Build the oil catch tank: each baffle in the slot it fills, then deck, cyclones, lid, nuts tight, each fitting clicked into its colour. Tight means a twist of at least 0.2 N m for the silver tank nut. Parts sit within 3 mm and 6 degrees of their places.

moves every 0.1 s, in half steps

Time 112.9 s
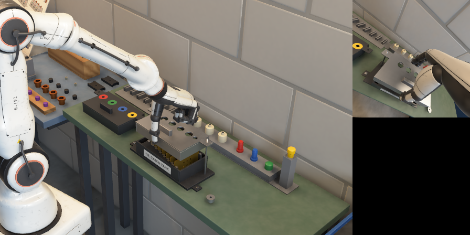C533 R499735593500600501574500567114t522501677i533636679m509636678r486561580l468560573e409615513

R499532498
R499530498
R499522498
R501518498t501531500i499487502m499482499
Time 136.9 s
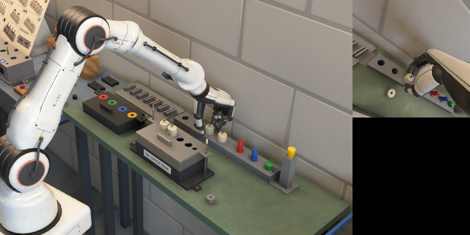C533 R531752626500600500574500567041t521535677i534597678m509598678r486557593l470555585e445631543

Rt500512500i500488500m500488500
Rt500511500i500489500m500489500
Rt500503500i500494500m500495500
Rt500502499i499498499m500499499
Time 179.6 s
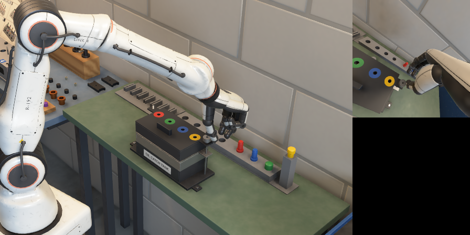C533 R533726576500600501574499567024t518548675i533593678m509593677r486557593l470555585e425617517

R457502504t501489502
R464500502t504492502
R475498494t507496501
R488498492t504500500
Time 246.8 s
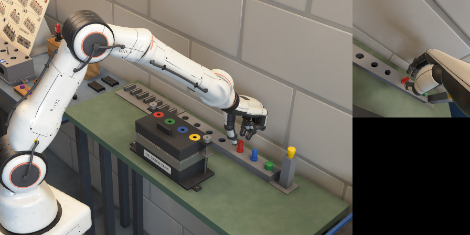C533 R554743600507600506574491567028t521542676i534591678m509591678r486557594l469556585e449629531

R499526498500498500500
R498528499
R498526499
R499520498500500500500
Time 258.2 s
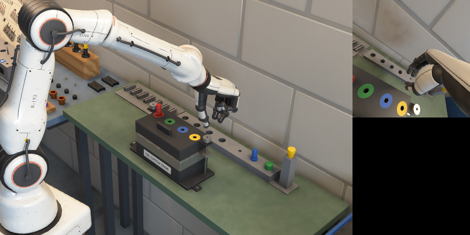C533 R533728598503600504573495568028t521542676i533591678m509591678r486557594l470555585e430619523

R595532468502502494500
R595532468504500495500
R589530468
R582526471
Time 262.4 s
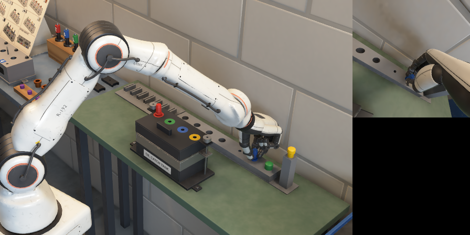C533 R564752589506600507574490567004t523554675i533580678m508579677r486557589l470556580e458634528

Rt503532486i496480492r500501496
Rr500501496l500501497
Rr500501496l500501497
hold
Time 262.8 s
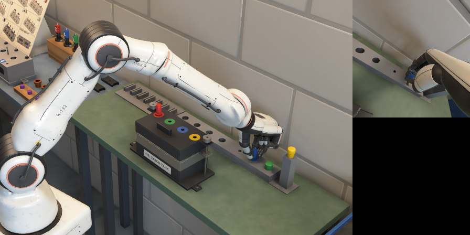C533 R565752589507600507574490567004t524554675i534580678m510579678r486558584l470558576e458634528

Rt501533486r499501496l500501497
hold
R496488499
R496474501m497482491r500502499l500501499
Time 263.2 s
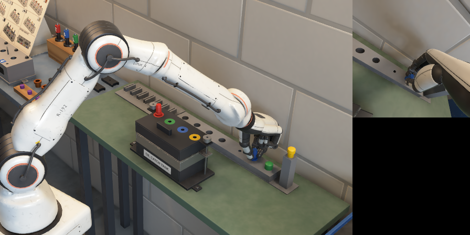C533 R565751589506600507574490567004t524554675i534580678m510579678r486559580l469559573e458634528

R489458503
R479448508
R459452517
R439458528t500533485i497479491r499501499
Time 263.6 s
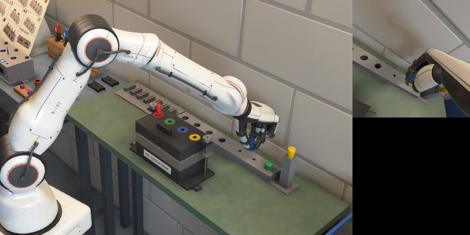C533 R560741591507599507574490567003t523554675i533580678m507577677r486560580l469560572e451629527

R422458535
R414452536
R408450528t503533485i495484493
R406452515
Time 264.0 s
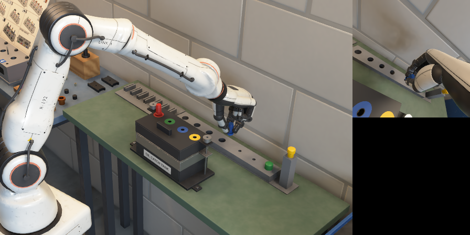C533 R542732598507599507574490567001t523555675i534577677m506578677r485561579l469560572e436621525

R404452500
R403450487
R406452478
R411456469499500502500
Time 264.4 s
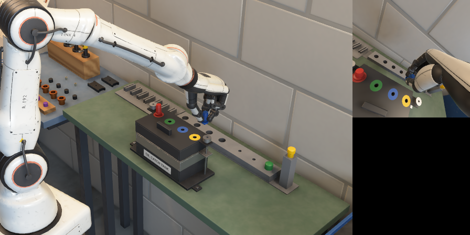C533 R521721596508599508574489567001t523555675i533578677m506578677r485561579l469560572e416616516

R425464471
R442474476
R463494485
R478514489
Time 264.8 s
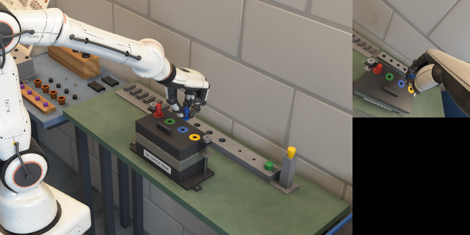C533 R508716591508599508574489566001t523555675i533578677m506578677r485561579l469560572e403615508

R489524495
R497524497t502526489i497486494m502486492r500501499
R500516500t501521492i498488496m502488494
R500508500
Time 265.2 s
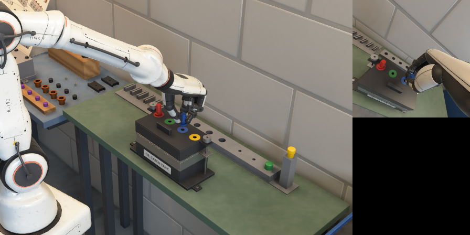C533 R507721590507599507574490567002t524555675i535578677m508578678r486561579l469560572e404615509

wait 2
Rt500523491i496488495
hold
R501498498t500525490i496487495m500486493
R502500499
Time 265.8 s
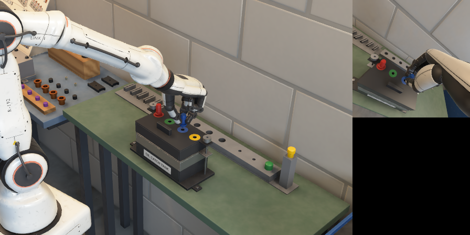C533 R507721590507600507574490567002t524555675i535578678m508578678r486561579l469560572e404615509

Rt500526489i496486494
Rt500527489i495486494m499485492
hold
Rt501528488i495485494m499484492
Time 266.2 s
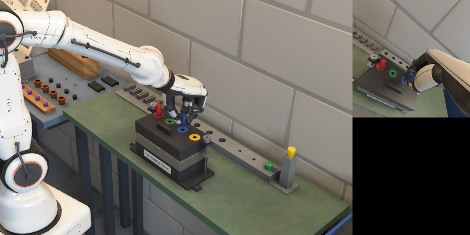C533 R507721590507600507574490567002t524555675i534578678m507578678r486561579l469560572e404615509

R498502499499500498500t501528488
R496506501497500495500
R496510501497498495500
R496514501497498495500
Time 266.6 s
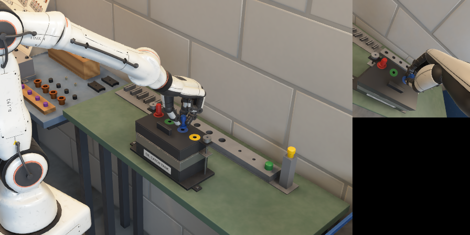C533 R507723590510599506573489567002t524556675i534578678m507578678r486561579l469560572e404615509

R498516499
R498514499
R501510498
hold
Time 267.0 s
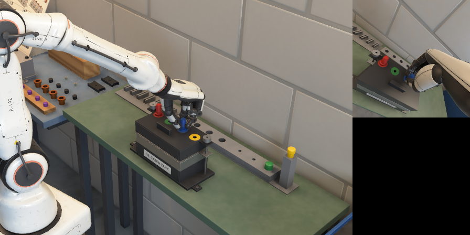C533 R506726591511599505573489567002t524555675i534578678m507578678r486561579l469560572e405615510

Rt501530487i496483493m500484491
Rt502532486i495482493m500483491
hold
R500504500m501483491
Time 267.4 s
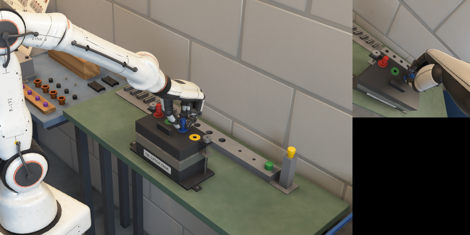C533 R506726591511599505573489567001t524556675i534579678m506578677r486561579l469560572e405615510

R501512498
R501518498498502499500
R498526499
R499530498
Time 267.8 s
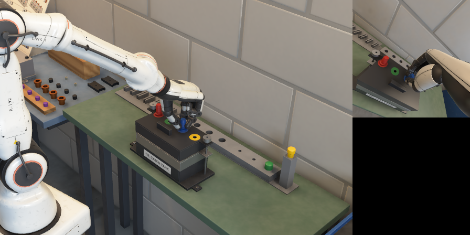C533 R506726591512599505573488567001t525556675i534579678m508578677r486561579l469560572e406614510

hold
hold
R501518498
R501510498
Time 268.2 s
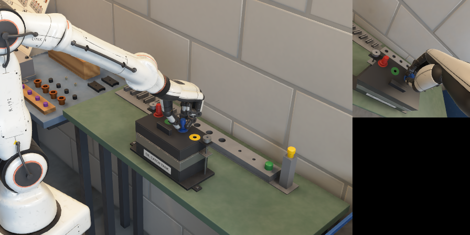C533 R506726591512599505573488567001t525556675i534579678m508578677r486561579l469560572e405615510

R501500498
R501494498
R501492498
hold
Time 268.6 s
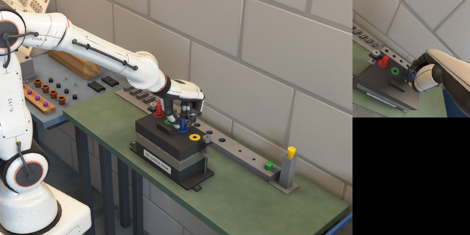C533 R506726590511599504574489567002t525556675i534579678m508578678r486561579l469560572e405615510

hold
R501496498
R500500500t500524490i497485494m500486493
Rt500508497i499495498m500495498
Rt500499500i500501500m500501500
Rt500499500i499502500m500502500
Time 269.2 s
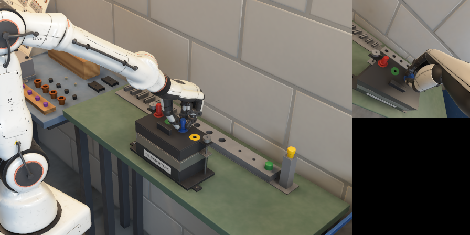C533 R506726590511599504574489567004t525555675i535580678m507578678r486561579l469560572e405615510

Rt500499500i499502500m500502500
Rt499498500i499502500m500503500
Rt499494500i499506500m500508500r500499502l500499502
Rt497488501i499509500m501512500
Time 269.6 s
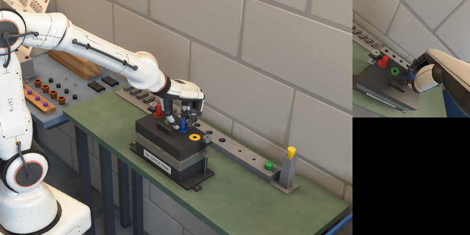C533 R507726591511599504574489567011t525551675i534584678m507583678r486561579l468560572e405615510

Rt497491501i500508499m502510500r500497508l501497507
Rt497496501i500503500m501504500r500498505l502496506
Rm501499500r500496506l501498507
Ri500499500r500497505l500501504
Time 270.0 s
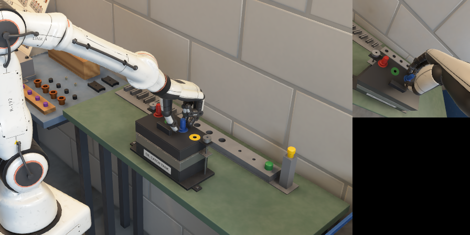C533 R506726591511599504573489567027t522544676i534591678m509591678r486557587l469555580e405615510

Rt499499500i500499500m500499500l500501504
Rr500500503
Rr500501502
Rt499498501r500501502l501499501
Rr500501502
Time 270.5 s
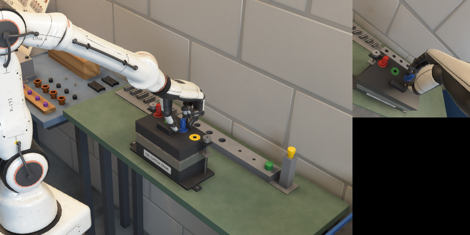C533 R506726591511599504574489567026t521544677i534590678m509590678r486556593l470556584e405615510

R501498498
R501490498t499498500r500501501
R499476498t499498500
R498456499t500499500
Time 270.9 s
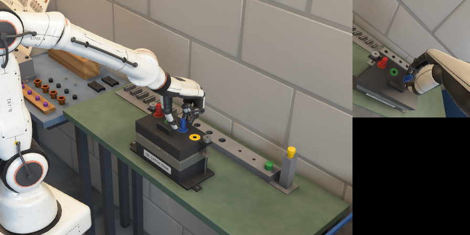C533 R506723590511599504574489567028t521542677i534590678m509590678r486557594l470555584e404615509

R502444499500498500500t500498500i500502500m500502500
R511450499500496500500t501495500i500506500m500506500
R520468496500494500500
R538488493500490500500
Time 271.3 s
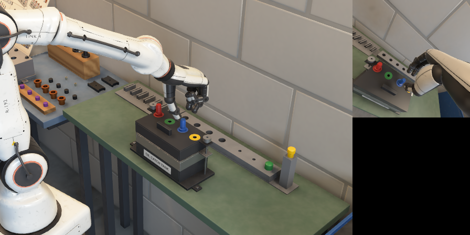C533 R509714590511599505572489569037t521538677i534595678m509595678r486557594l470555584e402615507

R556506488498484499500
R569516485498480501500
R576518483498478499500
R586522480498476499500
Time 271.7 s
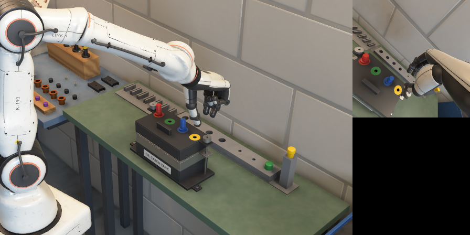C533 R525717587510599504559491580038t521537677i534596678m509596678r486557594l470555584e415615514

R594524478498474499500
R598524480499472498500
R598524480499472498500
R597524477499472498500
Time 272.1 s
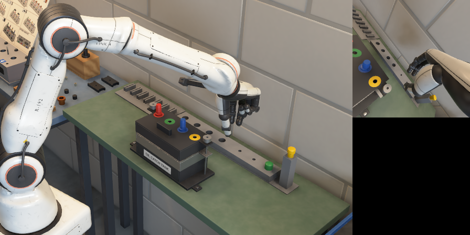C533 R544722584509599504543492590039t521537677i534596678m509596678r486557594l470555584e437621520

R599526478499472498500
R596528479499472498500
R589530481499474498500
R576538483499480498500
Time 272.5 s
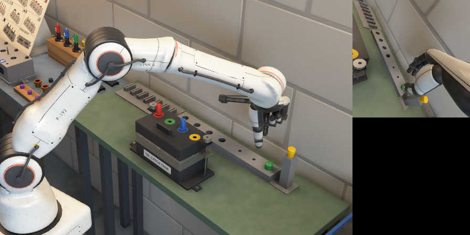C533 R567729579509600504520494598039t521537677i534596678m509596678r486557594l470555584e461635522

R556548488501486498500
R535556494501490498500
R520560496499494498500
R507550498
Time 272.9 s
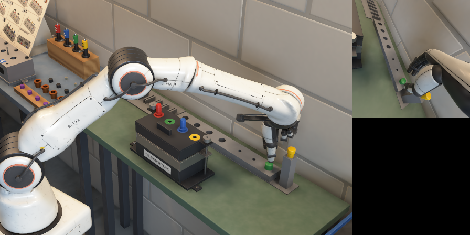C533 R575742578508600504513495599039t521537677i534596678m509596678r486557594l470555584e473648522

R501534498501500498500
R498516499
R498506499
R498500499
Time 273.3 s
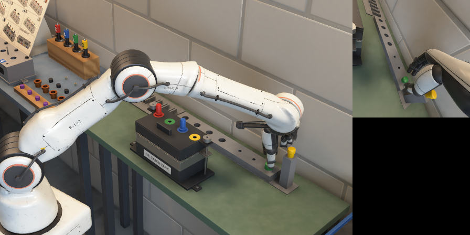C533 R575746578509600505513494599039t521537677i534596678m509596678r486557594l470555584e475650522

R496498499
R496498499
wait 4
R496498501
hold
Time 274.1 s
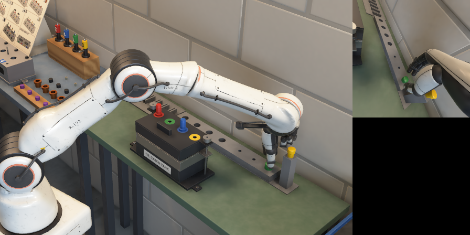C533 R575746577509600505513494599039t521537677i534596678m509596678r486557594l470555584e475649522

hold
hold
R498504499
R496510499
R496518499
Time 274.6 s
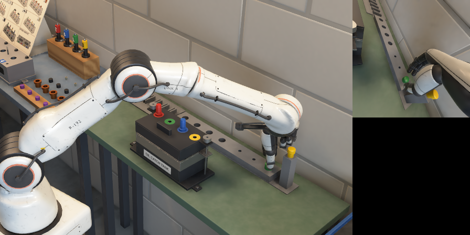C533 R575748578509600505513494599039t521537677i534596678m509596678r486557594l470555584e475650522

R498522501501500498500
R498520501
R496514499
R496506499
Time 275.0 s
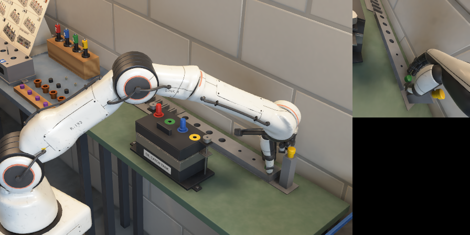C533 R575752578509599505513494599039t521537677i534596678m509596678r486557594l470555584e476651523

hold
hold
R498498499t500505500i500496500m500497500
Rt500511500i500490500m500492500
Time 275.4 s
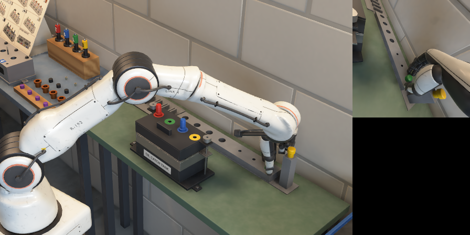C533 R575752578510599505513494599034t522539677i534594678m509594678r486557594l470555584e476651523

Rt500514500i500487500m500488500
Rt500512500i500488500m500488500
Rt500502500i500496500m500495500
Rt501509497i499495498m500497498r500500499
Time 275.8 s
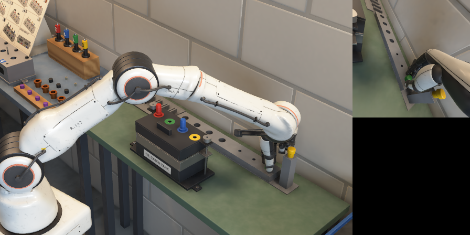C533 R575752578509599505513494599018t521546678i534585679m509585679r486557594l470555584e476651523

Rt502523491i498490495m499492495r500500496l500501497
Rt504535486i497484494m499486493l501501496
Rt504537484i496481493m499483492r500500496
Rt504537484i496480492r500500496l501501496
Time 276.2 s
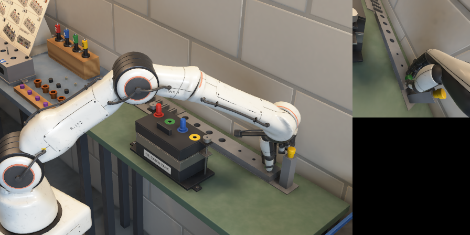C533 R575753578509599505513494599014t522550676i534585678m508585678r486557589l470557580e476651523

Rm499482491r500500496
Ri496479492r500501496l500501497
Rr500501496l500501497
hold
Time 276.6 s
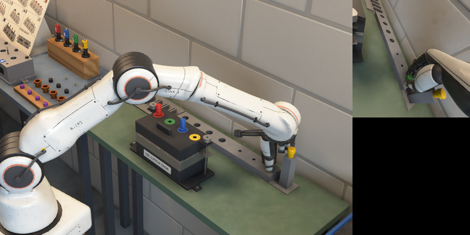C533 R575753578509599505513494599014t522550676i534585678m508585677r486557585l470558577e476651523

Rm500483492r499501496l500501497
hold
R498488499r500502497l500501497
R496474499
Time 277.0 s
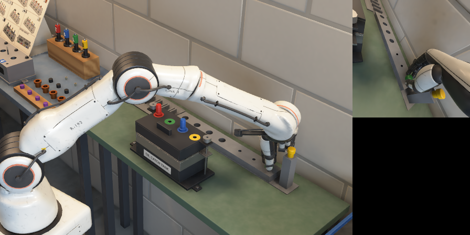C533 R575751578509599505513494599014t522550676i534585678m508585677r486559580l469559573e476651523

R496454501
R495442503t503536485r499502499
R486444512500504500500
R473458525500508500500
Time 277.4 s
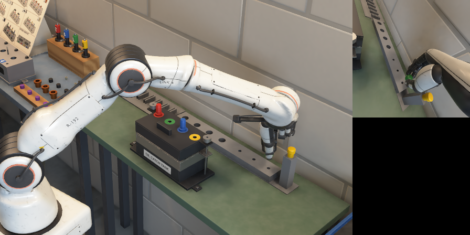C533 R573741579510599505515494599014t522550676i534585678m508585677r486561579l469560572e472646523

R458468544500512500500
R445472558498516499500
R432472567498520499500
R426470572500522500500
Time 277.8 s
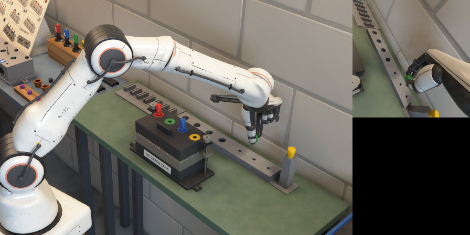C533 R561735593510599503528494596014t522550676i534585678m508585677r486561579l469560572e461636526

R423468569500522500500
R419468561500522500500
R412468550500522500500
R406466540500524500500
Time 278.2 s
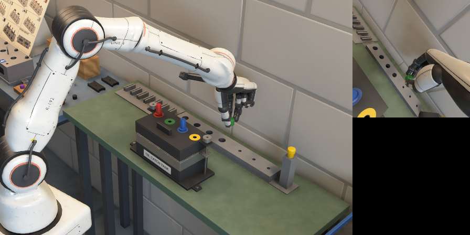C533 R542728605510599501545494589014t522550676i534585678m508585677r486561579l469560572e444626529

R402466527500524500500
R397466515500524500500
R402470499500522500500
R404472492500520500500
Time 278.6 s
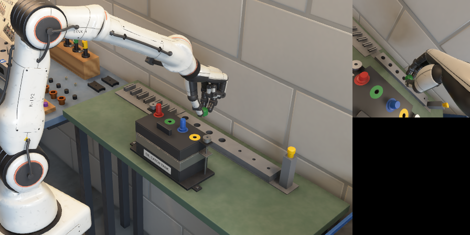C533 R521722607511599500560493579014t522550676i534585678m508585677r486561579l469560572e424618523

R408474485498518501500
R409474483497518503500
R419478484497516503500
R431482485498514501500
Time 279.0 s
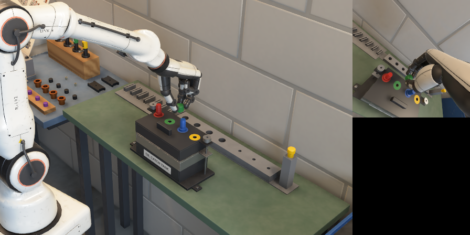C533 R502717604511599499570493571014t522550676i534585678m508585677r486561579l469560572e408615513

R451496489498512501500
R469512493497508503500
R487524496
R496526499
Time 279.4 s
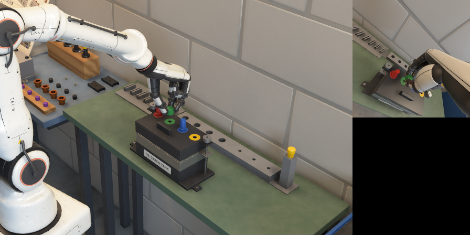C533 R496720602510599497574494567014t522550676i534585678m508585677r486561579l469560572e404615509

R498520499t502536485
R501510498
hold
hold
